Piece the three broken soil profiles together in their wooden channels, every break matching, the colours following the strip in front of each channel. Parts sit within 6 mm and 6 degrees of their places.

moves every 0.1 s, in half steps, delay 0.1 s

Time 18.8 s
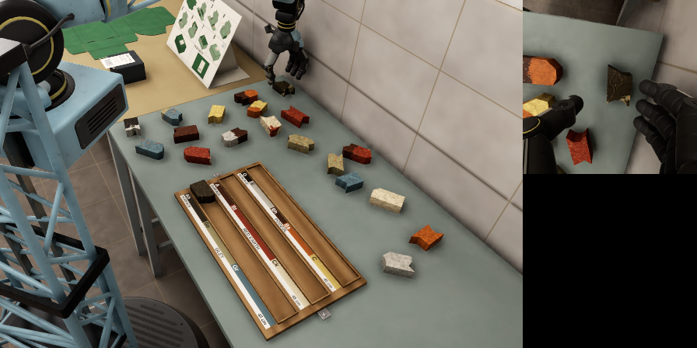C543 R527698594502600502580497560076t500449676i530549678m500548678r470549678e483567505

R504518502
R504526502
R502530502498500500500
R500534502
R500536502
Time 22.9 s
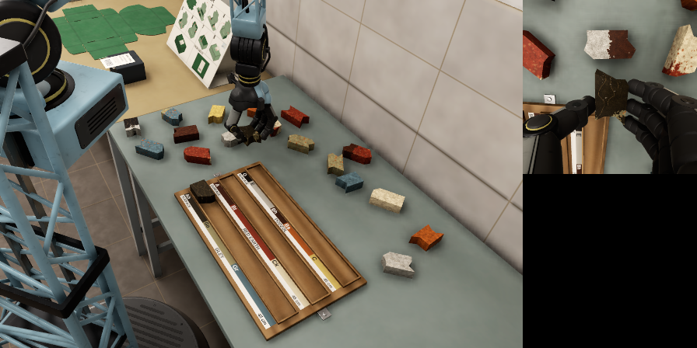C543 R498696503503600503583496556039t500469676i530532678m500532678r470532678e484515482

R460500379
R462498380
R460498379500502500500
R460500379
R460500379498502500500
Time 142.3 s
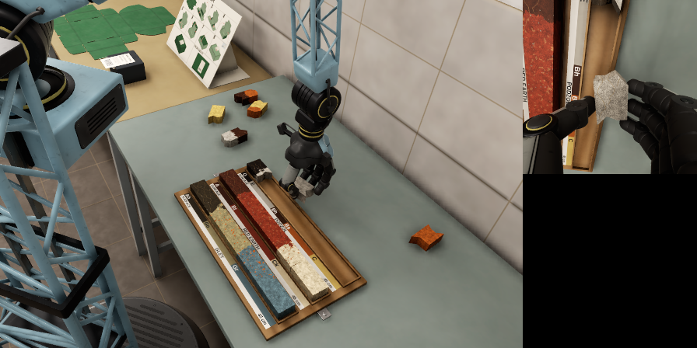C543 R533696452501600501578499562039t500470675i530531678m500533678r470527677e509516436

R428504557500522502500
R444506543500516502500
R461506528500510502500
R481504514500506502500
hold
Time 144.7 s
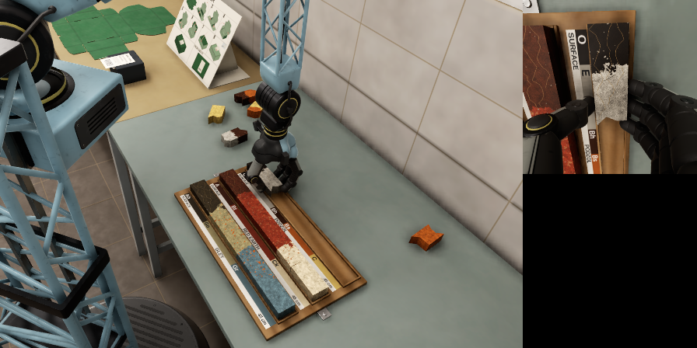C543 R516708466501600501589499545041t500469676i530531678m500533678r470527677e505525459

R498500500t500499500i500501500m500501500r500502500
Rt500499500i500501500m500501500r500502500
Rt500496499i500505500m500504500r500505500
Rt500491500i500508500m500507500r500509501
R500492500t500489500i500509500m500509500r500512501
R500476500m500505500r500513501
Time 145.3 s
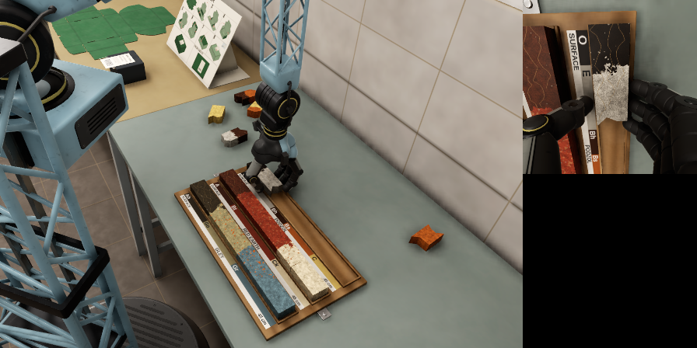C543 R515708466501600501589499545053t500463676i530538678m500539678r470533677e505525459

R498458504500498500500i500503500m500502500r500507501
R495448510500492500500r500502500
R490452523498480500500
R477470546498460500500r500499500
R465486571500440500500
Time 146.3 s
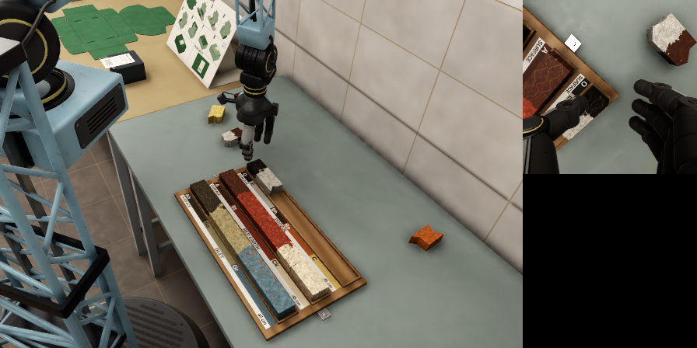C543 R500697496500600500520500598063t500456676i530542678m500542678r470542678e489515476

R447504605500410500500e476516542
R450506596500418500500e485518531
R460506578500432500500e490518525
R472506556502452500500
R485504535502472500500
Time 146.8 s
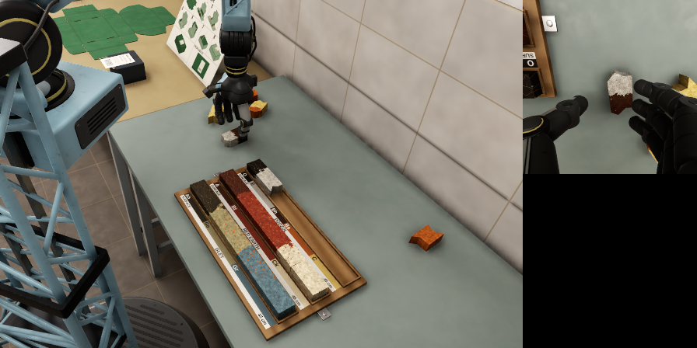C543 R488698520500600499448501585063t500456676i530542678m500542678r470542678e482519487

R493502513502488500500
hold
hold
R500524500500498500500t500501500i500499500m500499500r500499500
R500548500500494500500t500504500i500496500m500495500r500496500
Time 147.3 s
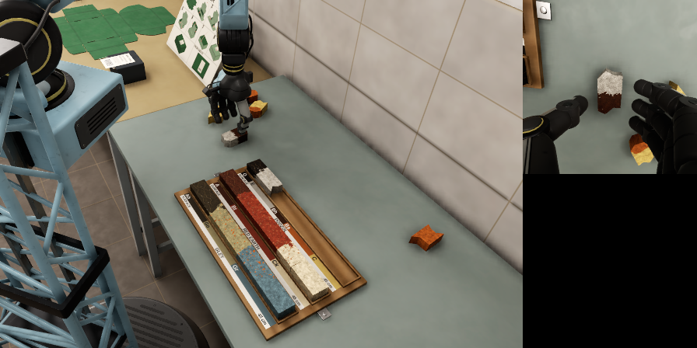C543 R487699523500600500441500580063t500456676i530542678m500542678r470542678e482520488

R500558502t500508500i500492500m500492500r500492500
R500548500t500510500i500490500m500490500r500490500
R500532498500500500500t500501500i500499500m500499500r500499500
R500520500t500507498i500497499m500496499r500497499
Rt500501500i500499500m500498500r500499500
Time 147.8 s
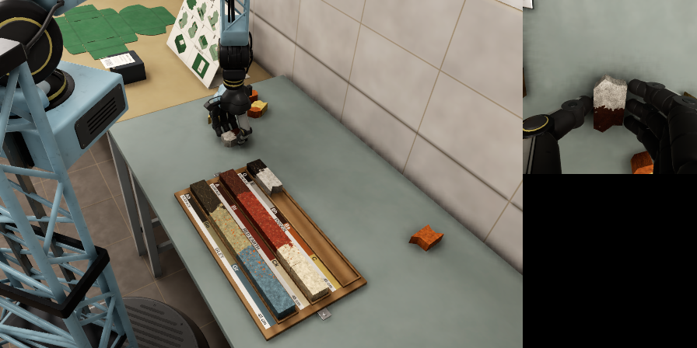C543 R487711523500600500438500579048t500463676i530534678m500535678r470534678e483530494

Rt500504500i500495500m500495500r500496500
Rt500498501m500496501r500496501
Rt500501500i500499500m500499500r500499500
Rt500510498i500497499m500496499r500496499
Rt500519494i500493498m500492497r500492497
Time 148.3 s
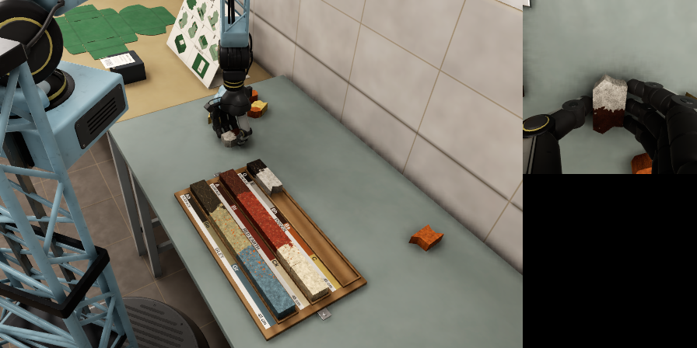C543 R487711523500600500438500579042t500465676i530531678m500531678r470531678e482531495

R500490500t500519494i500492497
R500470500i500490498m500490498r500491498
R502452496500502500500t500516496
R505442490500506500500t500515496i500491498
R515446473500520500500m500491498
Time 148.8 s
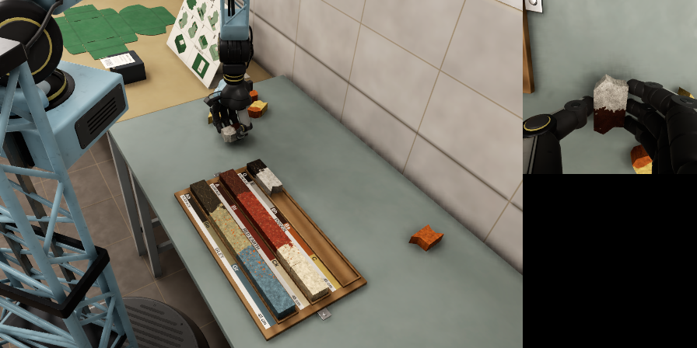C543 R487705523500600500439500579039t500468675i530530678m500530678r470530678e482527492

R527456448500536500500t500514496i500492498m500492498r500493498
R542472422500552500500
R554486403500566502500t500513497i500493499m500493498r500493499
R559498391500574502500
R561500387500578500500r500494499
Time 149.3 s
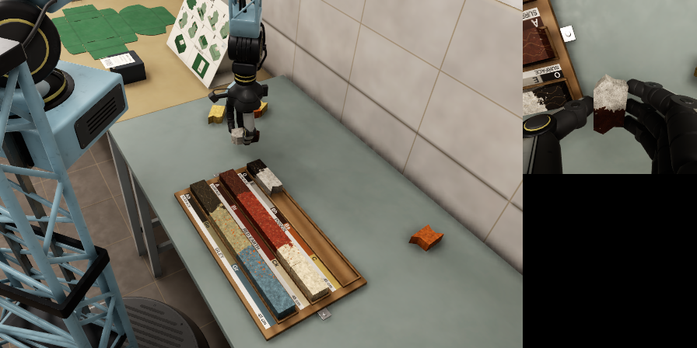C543 R497696504500600500480500598039t500468675i530530678m500530678r470530678e485516481

R559500387498578500500t500512497i500493498
R557498387498576500500t500511497i500494498
R559498389500576500500m500494498
R561500387500576500500t500510497
R557502393498572500500r500495499
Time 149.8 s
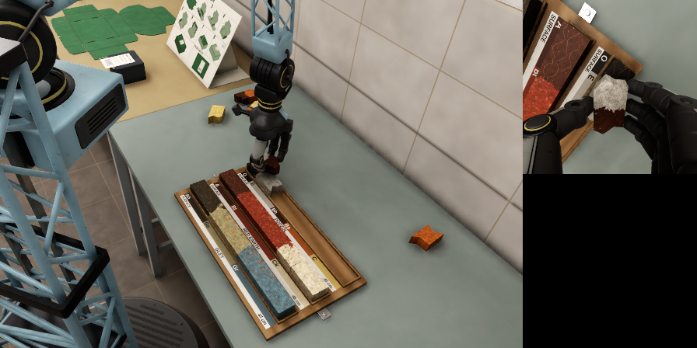C543 R513697474500600500550499587039t500468675i530530678m500530678r470530678e497514463

R549504406498564500500
R537504427500552500500
R527506448500536500500t500512497
R517504470500520500500
R507502489
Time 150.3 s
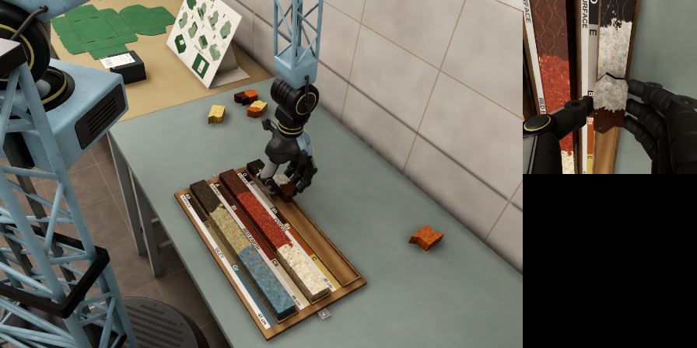C543 R524698454500600500584500554039t500467675i530530678m500530678r470530678e506516445

hold
hold
R498516502498500498500
R496536504
R495540506
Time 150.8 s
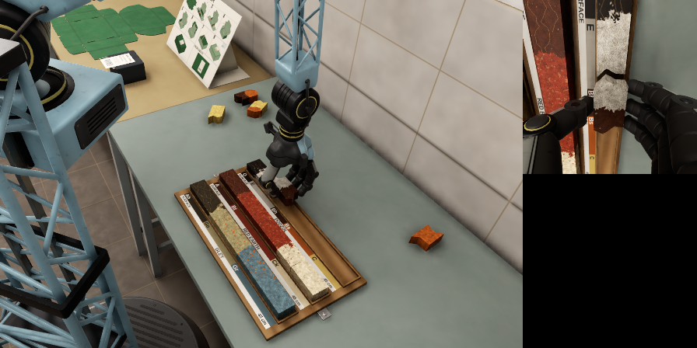C543 R524701453501600500585500552039t500468675i530530678m500530678r470530678e507517445

R498532504
R498524502
R498518504
R497510506
R496506504
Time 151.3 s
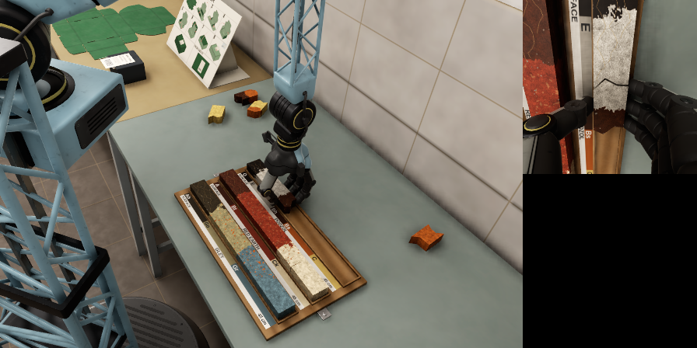C543 R524708455501600500585500552039t500468675i530530678m500530678r470530678e509525449

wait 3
Rt500506498i500497499m500497499r500497499
R500498502t500499500i500499500m500500501r500499500
Ri500501500m500501500r500501500
hold
Rt500499500i500501500m500501500r500501500
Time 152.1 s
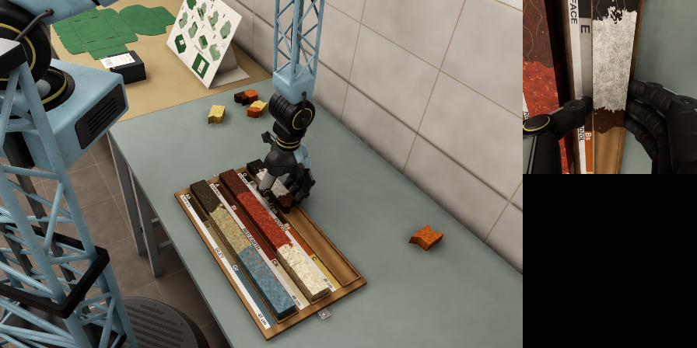C543 R523708455501600500585500552042t500466676i530531678m500531678r470531678e509525450

Ri500501500m500502500r500502500
Rt500495500i500505500m500505500r500505500
R500486498t500491500i500508500m500508500r500509500
R500468500t500491500i500509500m500508500r500508500
R497452506500498500500t500494500
R497446514500496500500m500503500
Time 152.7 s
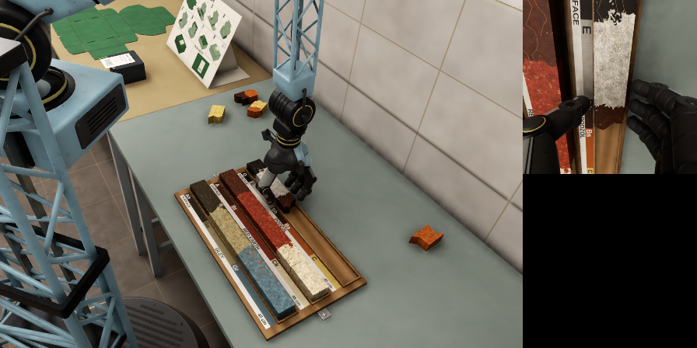C543 R523705455501600500585500552057t500459676i530539678m500539678r470539678e508522449

R493456535500488502500t500499500
R486472559500478502500r500501500
R481486587498468502500
R475496608498462500500
R472500620498458500500
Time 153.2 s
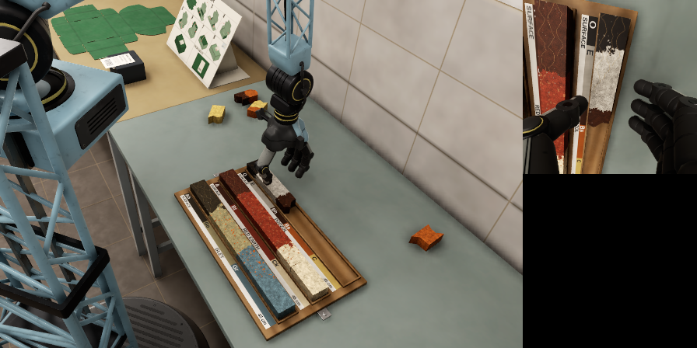C543 R520696467500600499576500565062t500456676i530542678m500541678r470541678e501514455

R472500620500458502500
R472500618500458502500
R474500618500458500500
R474500620500458500500
R472500620500456500500e477520546
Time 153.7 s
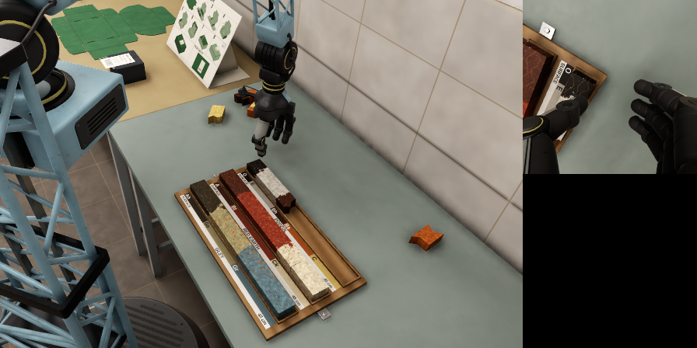C543 R513696499500600498545502589062t500456676i530542678m500541678r470542678e492517474

R472500618500456500500
R474500618500458500500
R472498620500458500500
R472500620498458500500
R474500618500458500500
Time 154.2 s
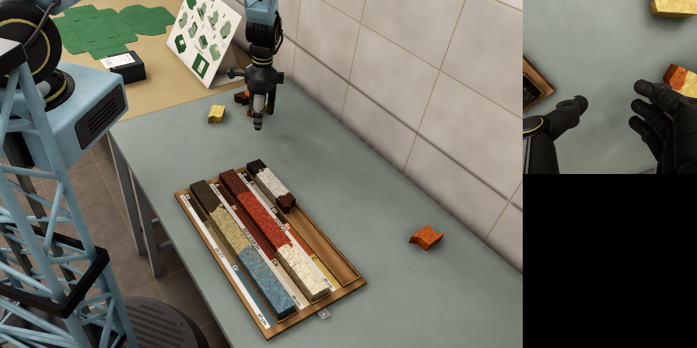C543 R506696531500600497507503600062t500456676i530542678m500541678r470542678e486524487

R472502620500458500500
R472502618500458500500
R472504618500458500500
R475504610500460500500
R479506596500466498500
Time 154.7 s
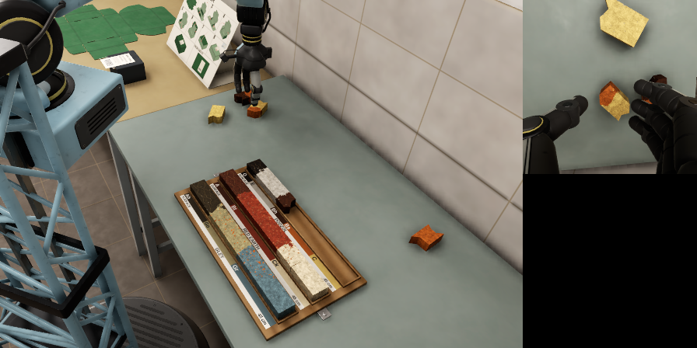C543 R499696560501600495471505596062t500456676i530542678m500541678r470542678e481536498

R483506573502474498500
R489508549502482500500
R495504528502490500500
R499502510
hold
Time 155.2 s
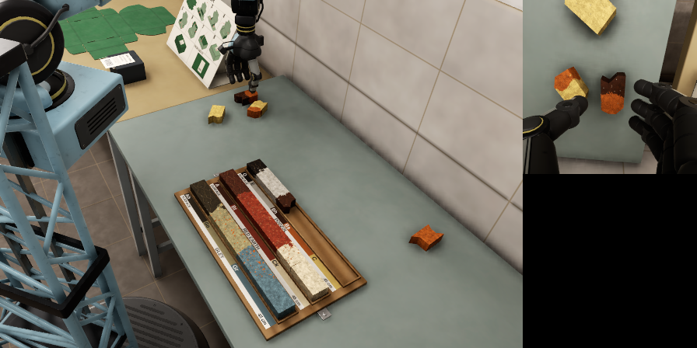C543 R495698580502600495448505585062t500456676i530542678m500541678r470542678e478546505

R498500498500500500500
hold
R500500500t500501500m500499500r500499500
R500506500t500504500i500496500m500496500r500496500
R498514500500498500500t500505500i500495500m500495500r500495500
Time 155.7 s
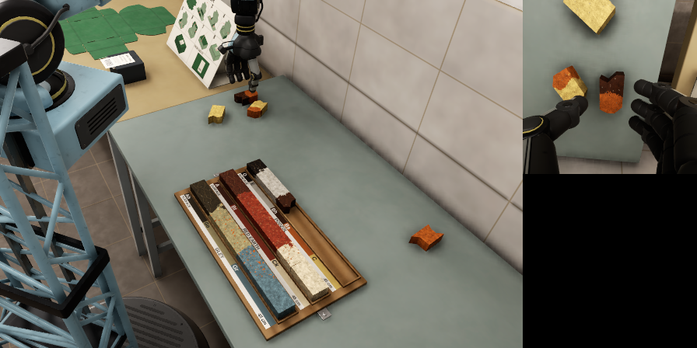C543 R494698581503600495447505585062t500456676i530542678m500541678r470542678e477546505

R498526500t500505500r500495500
R500532500500498500500i500499500r500498500
R500536500t500500501
R500538500t500502500i500499500m500498500r500498500
R500534498t500508498i500495499m500495499r500495499
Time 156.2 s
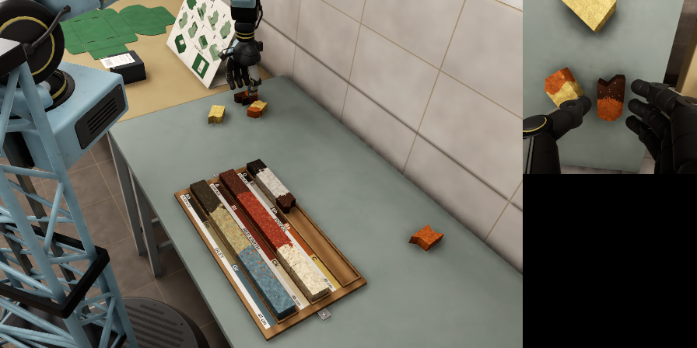C543 R494704581503600495446505584052t500461676i530538678m500537678r470537678e477552507

R500526498t500502500i500498500m500498500r500498500e504520502
R500514498t500504500i500496500m500496500r500496500e506512499
R500506500t500503501i500496501m500495500r500495500
Rt500504500
Rt500499500i500496500m500499500
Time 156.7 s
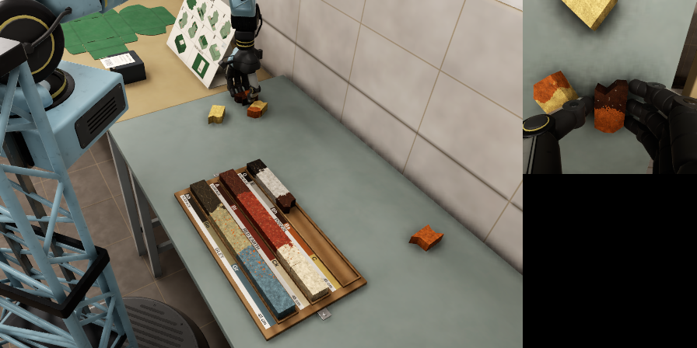C543 R495710581503600495446505584043t500466676i530533678m500532678r470532678e478556508

Rt500508498i500497499m500497499r500497499
R500484500t500515496i500495498m500494498r500494498
R500464500t500517495i500494498m500492498r500493498
R503448494
R503444486500504500500t500514496i500492498r500492498
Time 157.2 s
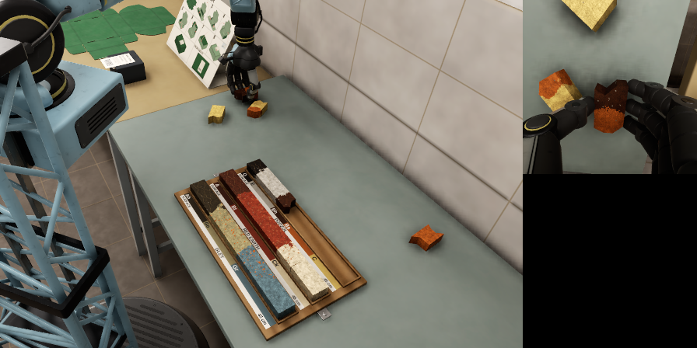C543 R494706581503600496446505584039t500468675i530531678m500531678r470530678e478554507

R509450465500512500500
R518460439500520500500t500513496i500493498
R525476410500528500500
R531490390500534500500t500513497i500493499
R532498381498538502500
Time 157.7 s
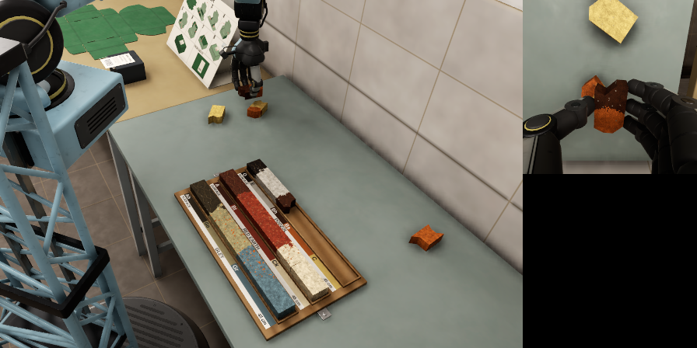C543 R498696568503600496458505591039t500468675i530531678m500531678r470530678e480538500

R532498379498540502500
R532498379498540502500t500512497r500493499
R532498379498538500500
R534498379498538500500i500494499m500493499e527470448
R534498379498538500500t500511497e532474445
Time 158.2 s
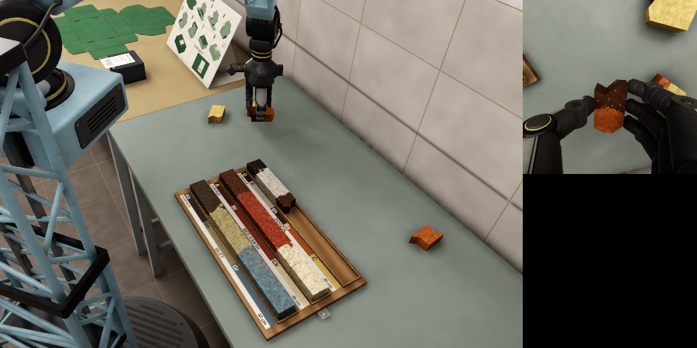C543 R507696533501600495497505600039t500468676i530531678m500531678r470530678e486526488

R532500379500538502500r500494498e530476445
R532498379500538502500t500510497i500495498m500494498e527478446
R532500379498540500500e530482443
R534498379498540500500e532484439
R532498379498538502500e533486435
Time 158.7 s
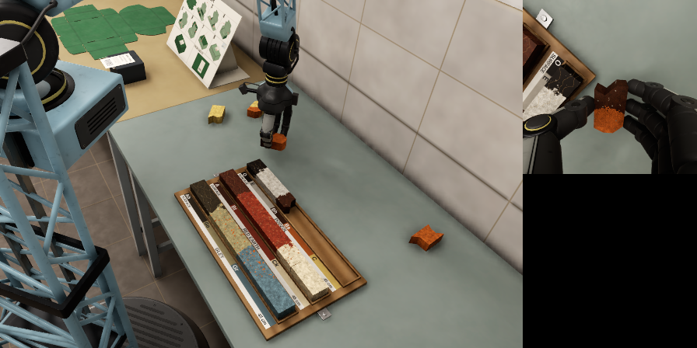C543 R516696500498600495533505594039t500468676i530531678m500531678r470530678e494519473

R532498379498538502500t500512497i500494499m500493499
R532500379500538500500r500493499
R534500379500538500500
R534498377498538500500
R534498379498538500500t500511497
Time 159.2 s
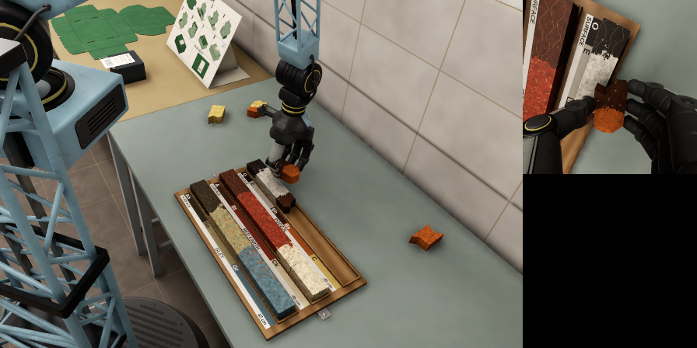C543 R525696467496600496564505577039t500468676i530531678m500531678r470530678e503516454

R529502390500536500500
R526504400500532500500t500510497i500495499m500494498r500494498
R520506424500524500500
R513506449500516500500
R507504473498510500500
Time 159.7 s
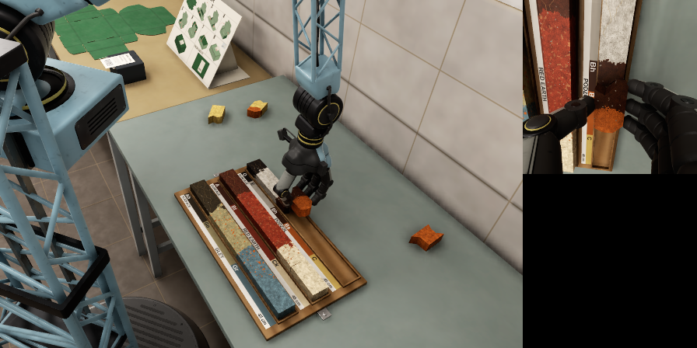C543 R532697442495600498583505556039t500468676i530531678m500531678r470530678e509516433

Rt500511497m500493499
hold
hold
R498518504
R495538508500498498500
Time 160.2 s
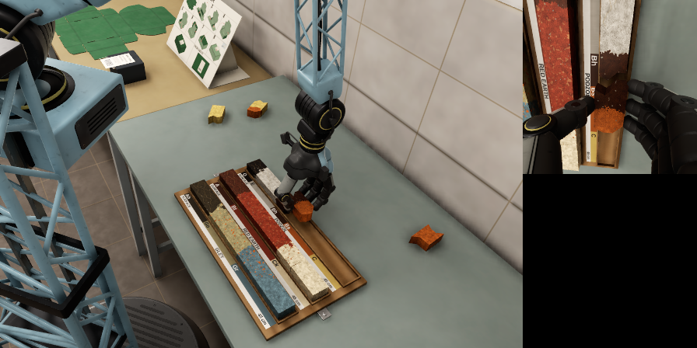C543 R533697439495600497585506553039t500468676i530531678m500531678r470530678e510517431

R495542510
R497532506
R498524502
R498518502
R498512504
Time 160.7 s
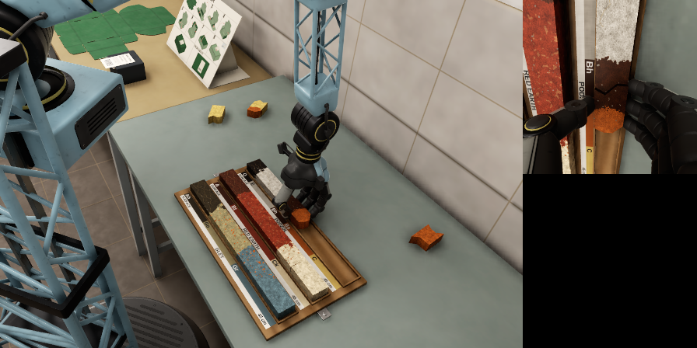C543 R532707441496600497584505554039t500468676i530531678m500531678r470530678e513525435

R496506504
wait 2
Rt500508498i500496499m500495499r500496499
R498500502t500503500i500499500m500498500r500499500
Rt500499500i500501500m500501500r500501500
hold
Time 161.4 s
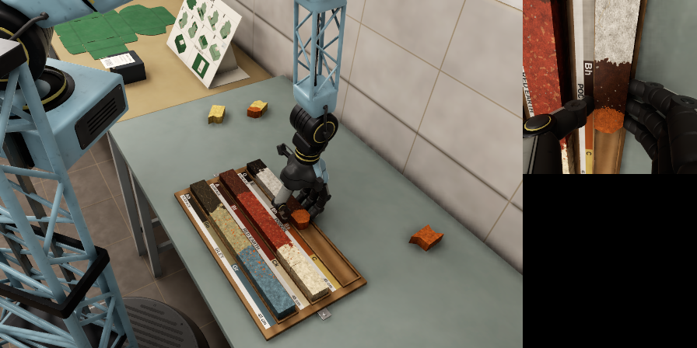C543 R532708441496600497584505554040t500467676i530532678m500531678r470531678e514526436

Rt500499500i500501500m500501500r500501500
Ri500501500m500501500r500501500
Rt500497500i500503500m500503500r500503500
R500484500t500493500i500507500m500507500r500507500
R500464500t500490500i500509500m500509500r500509500
R506450499500502500500i500506500
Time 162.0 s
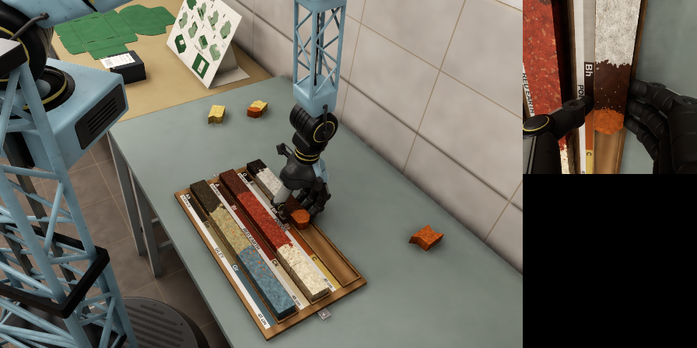C543 R531707442496600497584505554048t500463676i530536678m500535678r470535678e513525436

R514448497500508500500t500496500r500504500
R537462494500518500500
R561480488500530500500
R588494484500544500500
R606498482500554498500
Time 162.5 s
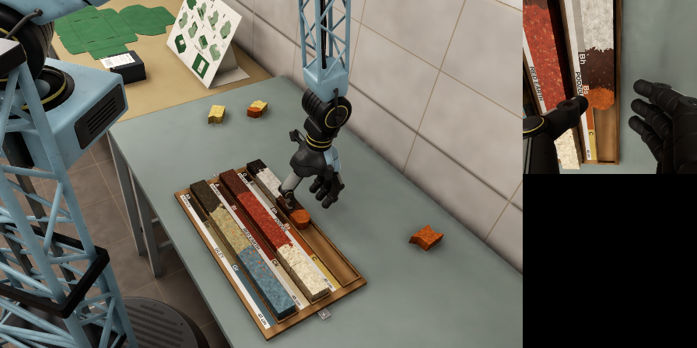C543 R539696440496600498590504543062t500457676i530541678m500541678r470541678e510517431

R615500479500558498500
R615500479502558498500
R615502477500558496500e524544484
R617500477500560496500e521544494
R615500479500558496500e522552504
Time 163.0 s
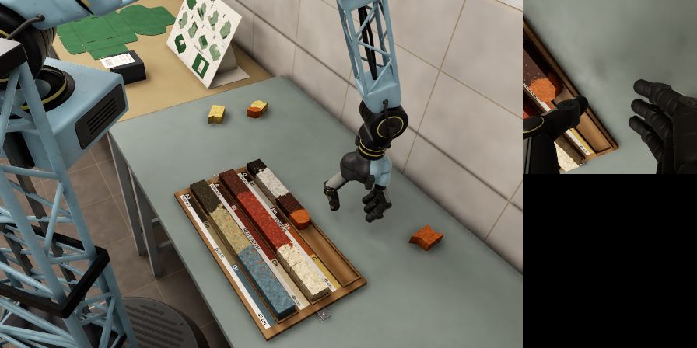C543 R569696435496600500600504491062t500457676i530541678m500542678r470541678e516527426

R615500479498558496500e521558508
R615502479498558496500e521564510
R615504479498558496500
R604506480498554496500
R592508483498546496500
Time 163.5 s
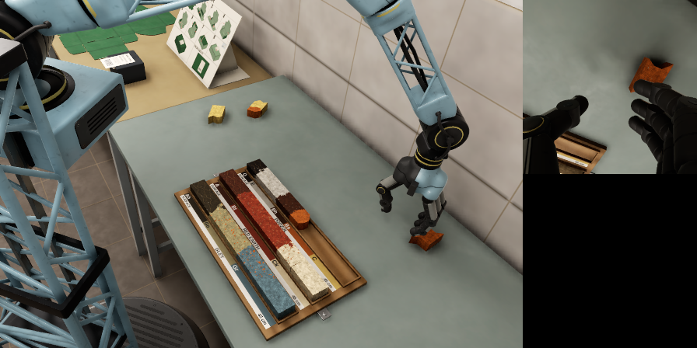C543 R600696429498600501580502440062t500457676i530541678m500542678r470541678e522544428

R570508487498534498500
R547508493498524498500
R524506496
R508500499500504496500
R498498498500500498500
